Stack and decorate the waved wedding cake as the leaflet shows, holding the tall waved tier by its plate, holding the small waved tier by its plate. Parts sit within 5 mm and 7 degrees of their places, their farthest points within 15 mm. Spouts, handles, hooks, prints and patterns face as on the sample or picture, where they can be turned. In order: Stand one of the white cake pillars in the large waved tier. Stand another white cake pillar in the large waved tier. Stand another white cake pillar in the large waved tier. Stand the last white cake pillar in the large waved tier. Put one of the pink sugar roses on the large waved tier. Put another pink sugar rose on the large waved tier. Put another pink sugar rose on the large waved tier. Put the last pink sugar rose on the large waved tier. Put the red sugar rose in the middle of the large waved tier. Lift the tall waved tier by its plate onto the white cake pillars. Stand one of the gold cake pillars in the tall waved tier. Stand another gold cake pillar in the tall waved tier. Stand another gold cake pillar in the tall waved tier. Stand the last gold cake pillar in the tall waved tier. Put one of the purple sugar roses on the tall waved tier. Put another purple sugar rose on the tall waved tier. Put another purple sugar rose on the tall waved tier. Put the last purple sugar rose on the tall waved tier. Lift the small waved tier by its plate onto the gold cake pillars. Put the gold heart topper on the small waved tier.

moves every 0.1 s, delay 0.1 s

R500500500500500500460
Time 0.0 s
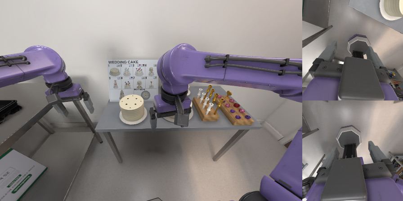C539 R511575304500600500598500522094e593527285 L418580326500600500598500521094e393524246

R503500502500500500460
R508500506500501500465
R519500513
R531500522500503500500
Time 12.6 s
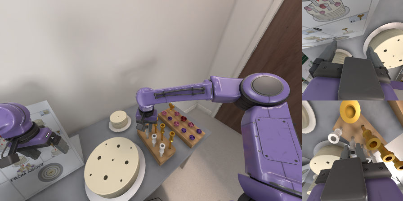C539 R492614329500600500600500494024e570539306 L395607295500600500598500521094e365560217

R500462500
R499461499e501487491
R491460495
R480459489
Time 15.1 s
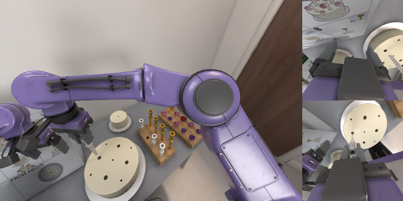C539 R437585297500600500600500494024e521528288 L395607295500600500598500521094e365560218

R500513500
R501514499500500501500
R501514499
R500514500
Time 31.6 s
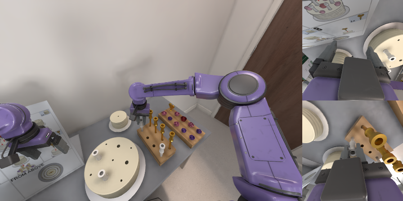C539 R483615341500600500600500494024e557538308 L395607295500600500598500521094e365561217

R500467499
R500462500e501489492
R499461498e500489491
R492461491e495488490
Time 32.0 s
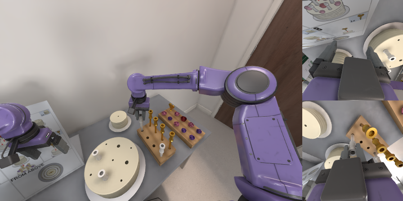C539 R483604341500600500600500494024e557534305 L395607295500600500598500521094e365560218

R483461481e488484487
R472464468e481482485
R464468458e475482483
R459474452e471484482
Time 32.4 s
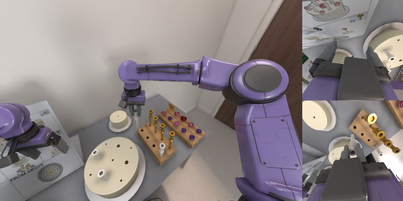C539 R477591334500600500600500494024e554529301 L395606295500600500598500521094e364560218

R457479450e468486482
R458485452e468489482
R461490456e469492484
R471499467
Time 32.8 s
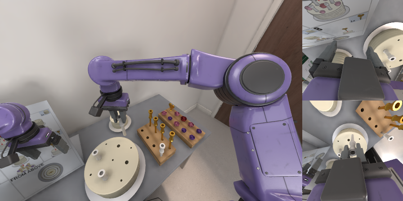C539 R464584319500600500600500494024e544524295 L395606295500600500598500521094e365560218

R483506480
R493508491
hold
hold
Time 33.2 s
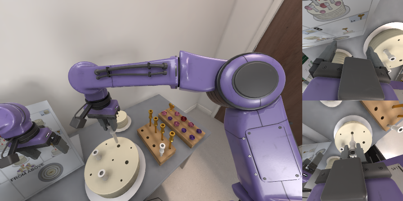C539 R456585310500600500600500494024e538523292 L395607295500600500598500521094e365560218

hold
hold
R500503501
R500507501
R500511500
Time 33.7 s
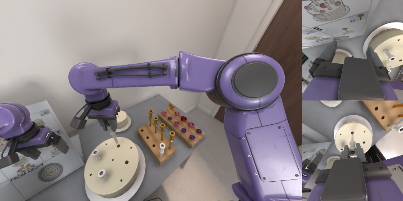C539 R456586310500600500600500494024e538523292 L395607295500600500598500521094e365560218

R500513500
R500514500
R500515500
R500515500
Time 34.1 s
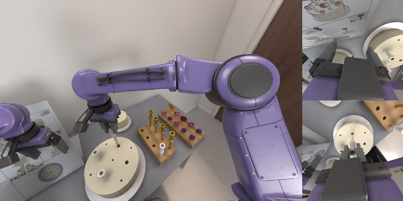C539 R456590310500600500600500494024e537524293 L395607295500600500598500521094e365560218

R500517500500499500500
R500522499e499507507
R501528499e498509509
R500533500e497511510
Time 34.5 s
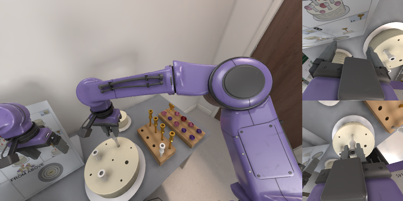C539 R456596310500600500600500495024e537525294 L395607295500600500598500521094e365560218

R500538500e496511509
R500538500e494512509
R500537500e494511508
R500530500e495510507
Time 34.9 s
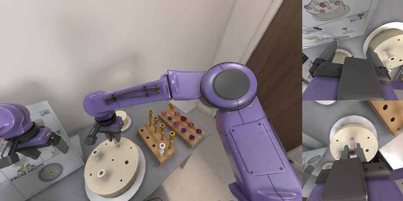C539 R456608310500600500600500495024e536529297 L395607295500600500598500521094e364560218

R500523500e496508505
R500517500e497506504
R500513500e498504503
R500510500e498503502
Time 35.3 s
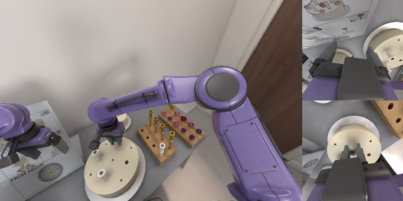C539 R456615310500600500600500495024e534531299 L395607295500600500598500521094e364561218

Re499502501
hold
hold
R500506500
R500505500500500500514
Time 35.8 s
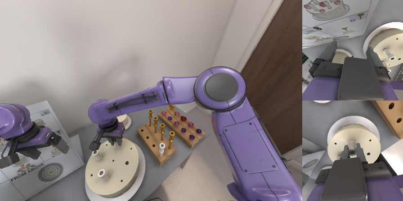C539 R456615311500600500600500495024e534532299 L395607295500600500598500521094e364561218

R500503500
R500500500
R500496500
R501495500
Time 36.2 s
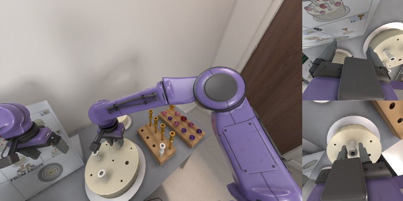C539 R456616310500600500600500495038e534532298 L395607295500600500598500521094e365560217

R501492499
R500486500
R500472500e506492495
R505461500e511488493
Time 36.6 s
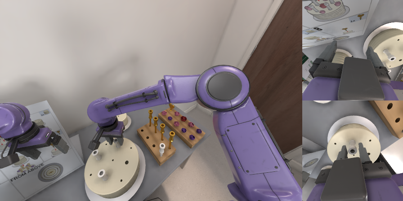C539 R456612310500600500600500495038e534531298 L395607295500600500598500521094e365560217

R521460498500498500500e526484494
R540467496500497500504e542482495
R555478495500495500500e555484496
R562485494500494500500e561489495
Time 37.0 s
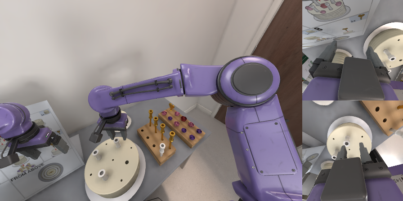C539 R464600309500600500600500497042e542526296 L396607295500600500598500521094e365560218

R565490494500494499500e564494494
R566491493499494499500
R566491493499494499500
R565491493499494499500e564506485
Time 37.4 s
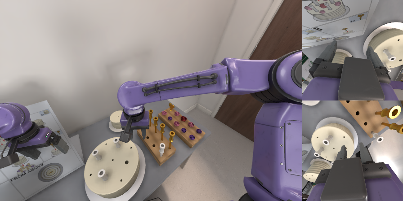C539 R485596307499600501600501504042e564523294 L395607295500600500598500521094e365560218

R562492494500494499500e561511484
R555494494500495499500e554514484
R540501496499496499500
R525506497
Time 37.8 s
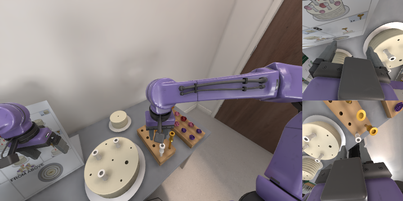C539 R505593305499600501599501510042e585526288 L395607295500600500598500521094e364560218

R512507499
R504504500500499499500
R501502500
hold
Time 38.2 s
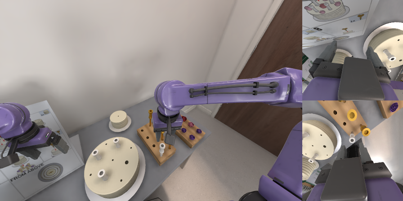C539 R510595305500600500599500512042e591528287 L395607295500600500598500521094e365560217

hold
R500505500
R499511499
R499521499
R499528499
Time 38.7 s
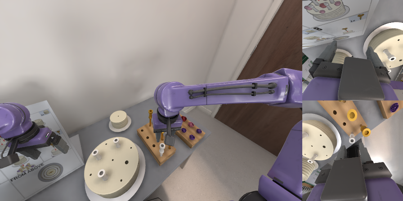C539 R510596305500600500599500512042e591528287 L395607295500600500598500521094e365560218

R499533498e497509513
R499534498e496510514
R500531499e496510513
R500526500e496508510
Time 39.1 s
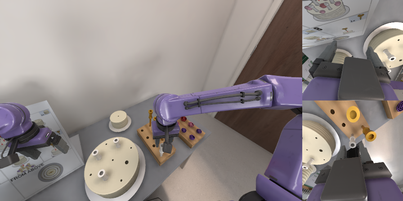C539 R509605305500600500599500512042e590531291 L395607295500600500598500521094e365560218

R500520500
R500515499
R500509500
hold
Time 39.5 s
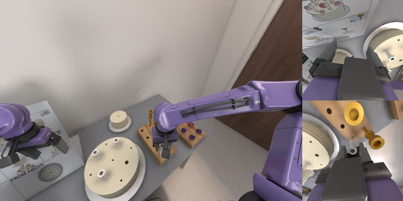C539 R509615304500600500599500512042e588533294 L395607295500600500598500521094e365560217

R500501500
hold
R500500500500501500460
R500500500500501500460
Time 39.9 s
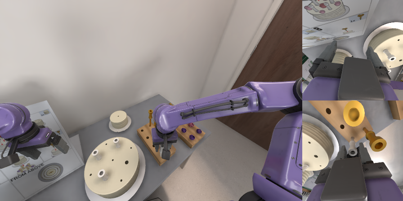C539 R509616304500600500599500512042e588533294 L395607295500600500598500521094e365560218

R500500500500500500473
hold
hold
hold
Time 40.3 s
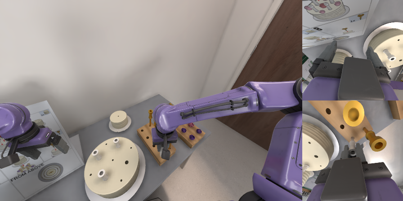C539 R509616304500600500599500512023e588533294 L395607295500600500598500521094e365560218

R500499500
R500493500
R500486500
R500475500
R500467500e505492488
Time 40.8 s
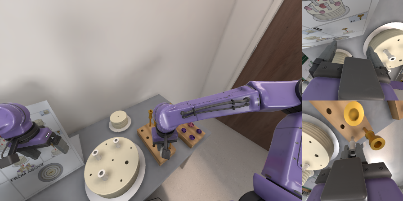C539 R509614304500600500599500512023e588533294 L395607295500600500598500521094e365560217

R500462500e505492487
R498460499e502490488
R487460496e491484490
R473461491e476479493
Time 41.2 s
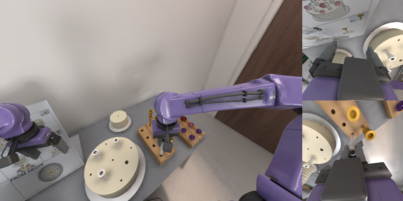C539 R509602304500600500599500512023e590529289 L395606295500600500598500521094e365560218

R457465486e461476497
R446470483e450476499
R439475481e443478499
R437480480e441482498
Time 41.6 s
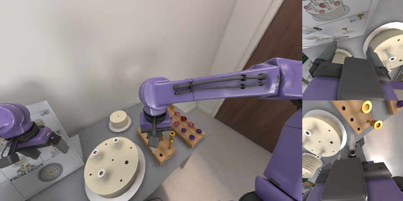C539 R497589301501600500599499512023e579522288 L395607295500600500598500521094e365560218

R438485480e441487497
R443491482e446492497
R457500486e460497499
R474507492
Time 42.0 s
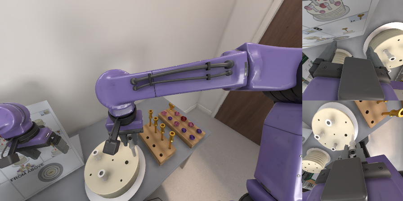C539 R477583294501600500599499512023e559516287 L395607295500600500598500521094e365560218

R488508497
hold
hold
hold
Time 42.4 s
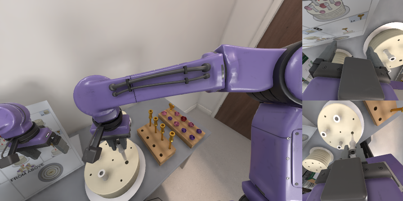C539 R470585292500600500599500512023e552517287 L395607295500600500598500521094e365560218

R501504500
R501508500
R501512500
R500513500
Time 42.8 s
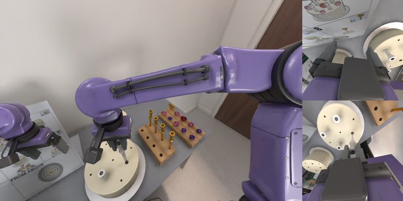C539 R470586292500600500599500512023e552517287 L395607295500600500598500521094e365560218

R500514500
R500514500
R501515500
R501517500e497505506
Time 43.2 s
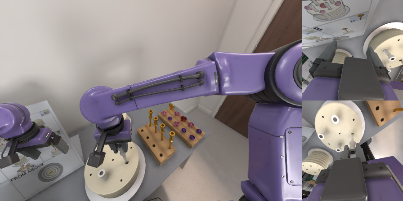C539 R470592292500600500599500512023e551517288 L395607295500600500598500521094e365560218

R501522500e496506508
R500527500e494508509
R500533500e492508509
R500537499e490509509
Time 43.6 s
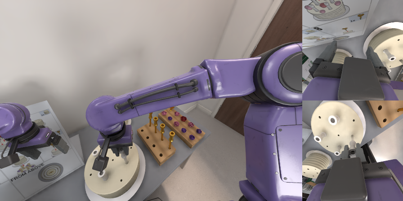C539 R470599292500600500599500512023e550519290 L395607295500600500598500521094e364560218

R500538500e489509509
R501536500e490509509
R501530500e491508507
R501522500e493506505
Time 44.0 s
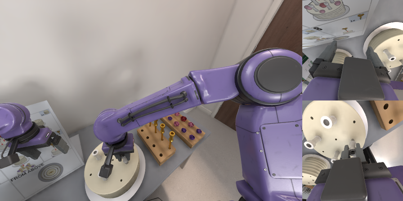C539 R470611292500600500599500512022e547522293 L395607295500600500598500521094e365560218

R501516500e494505504
R500513500e495504503
Re496503502
hold
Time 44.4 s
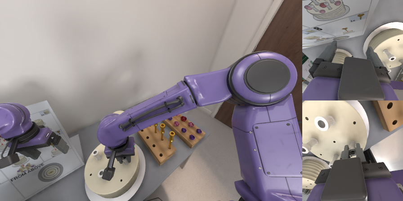C539 R470615292500600500599500512022e545523295 L395607295500600500598500521094e364560218

hold
hold
R501503500500501500516
R501500500
hold
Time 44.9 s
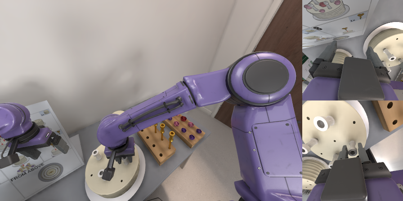C539 R470616292500600500599500512038e545523295 L395607295500600500598500521094e364560218

R500495500
R500491500
R500484500
R500469501e510493494
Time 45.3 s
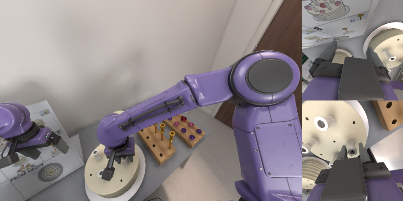C539 R470614292500600500599500511038e545523294 L395606295500600500598500521094e365560218

R503457503e516491492
R515456513e528493495
R530464526500500500509e538497498
R542476537e546502503
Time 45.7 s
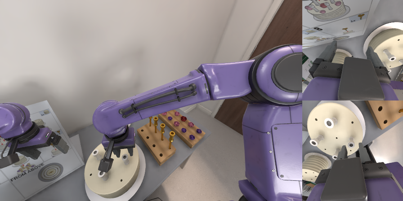C539 R472601294500600500599500511038e551520292 L395607295500600500598500521094e365560218

R548484543e548507504
R551489546e548510504
R552491546e546513502
R552492546e543514500
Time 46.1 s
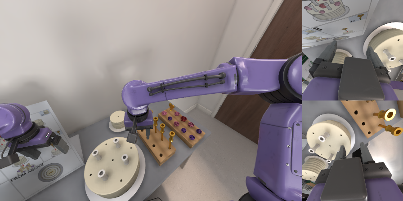C539 R488595308499600500599501511047e567522292 L395607295500600500598500521094e364561217

R552494546e540516500
R552499547e537518500
R551506546e533520502
R550517544e530523504
